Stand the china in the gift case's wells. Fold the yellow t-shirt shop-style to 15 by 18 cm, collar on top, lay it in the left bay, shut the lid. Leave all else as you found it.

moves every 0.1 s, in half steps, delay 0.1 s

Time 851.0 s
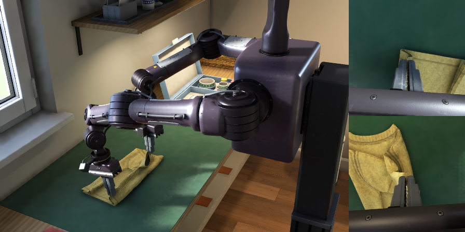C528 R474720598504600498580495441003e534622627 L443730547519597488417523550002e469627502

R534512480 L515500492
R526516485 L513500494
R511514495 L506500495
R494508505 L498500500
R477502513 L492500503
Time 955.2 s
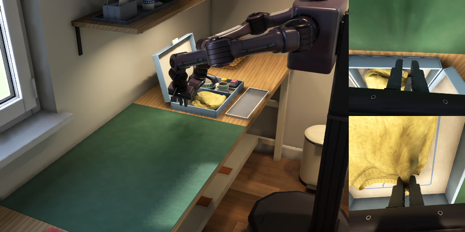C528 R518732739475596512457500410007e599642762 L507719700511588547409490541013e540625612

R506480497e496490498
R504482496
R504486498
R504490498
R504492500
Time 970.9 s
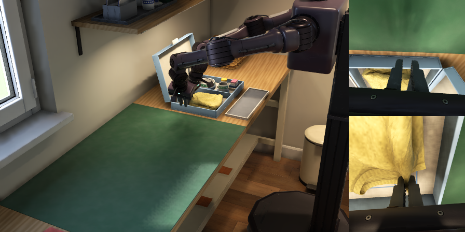C528 R512734734475596512457500410005e595643752 L507719700511588547409490541013e540625612

hold
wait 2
R506496501498500500500
R506492501496498502500
R506484501494498503500
R506480501492498503500
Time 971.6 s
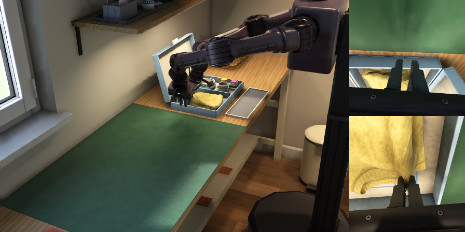C528 R512733734474596510457498410005e596643754 L507719700511588547409490541013e540625612

R508476503488498503500e507490529
R512472503486498504500
R515470504486498504500
R515472506486498504500
R517476506486498504500
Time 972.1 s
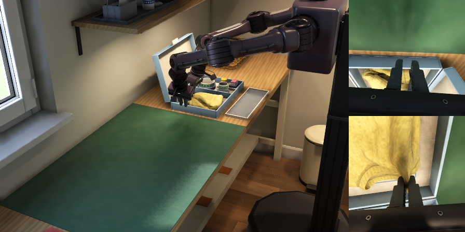C528 R514726734471596500459487410005e600641764 L507719700511588547409490541013e540625612

R519478506488498503500
R521478508489498505500
R523480507487498506500
R523482507486498504500
R525484509488498503500
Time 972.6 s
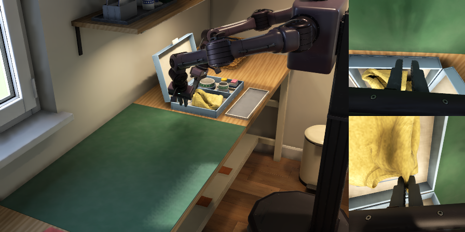C528 R519721736468594488461475411005e607642775 L507719700511588547409490541013e540625611

R525486509488498503500
R527486509486498504500
R527488509486498504500
R527490509488498503500
R523494509490498503500
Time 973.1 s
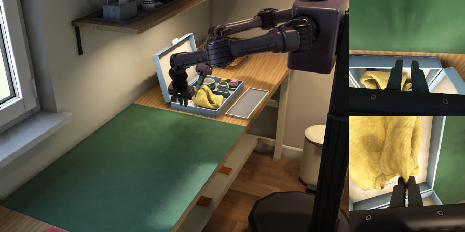C528 R525717739465591477463464414005e616643784 L507719700511588547409490541013e540625611

R519494508492500503500
R515496504494500503500
R510498501
R506498501498500500500
R504498500498500500500
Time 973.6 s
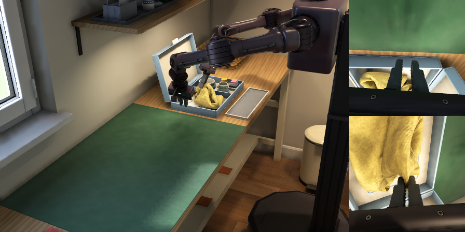C528 R529717740464589472465459416005e622644788 L507719700511588547409490541013e540625612

hold
hold
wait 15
L504500504500500500504
L507500507500500500514
L510502513498500500500
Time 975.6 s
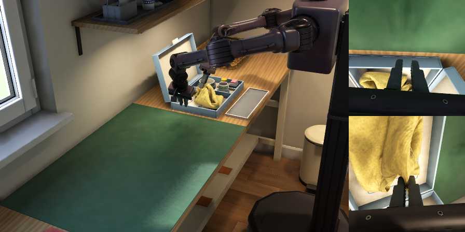C528 R529717740464589471464458416005e623644789 L507719701511588547409490541013e540626612

L512504521496500502528e495498527
L515504526496500502500e492500533
L517504530496500502515e494504533
Re494494499 L518504532496500502500e496504535
R502496500 L517504530496500502511
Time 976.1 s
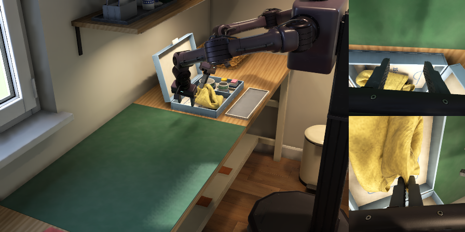C528 R529717740464589471464458416005e623644789 L511721707510589544409490541056e539626617

L515504526496500502500
L512504521496500502503
L510502515
L507500509
hold
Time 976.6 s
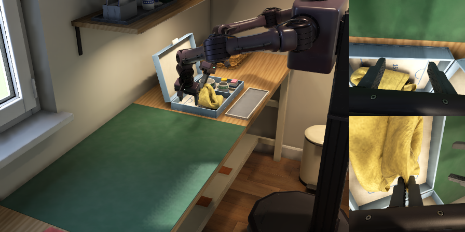C528 R529717740464589471464458416005e623643789 L513722714508591541410490541070e538626623

L504498500
hold
hold
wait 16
R500500500
R498502498
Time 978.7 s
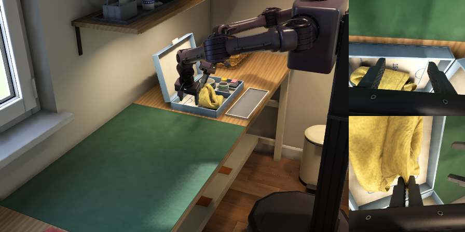C528 R529717740464589471464458416005e623643789 L514722714508591541410490541070e538626623

R494504497
R489508495502500502500
R487510493
R485512494502500500500
R485512492504500500500
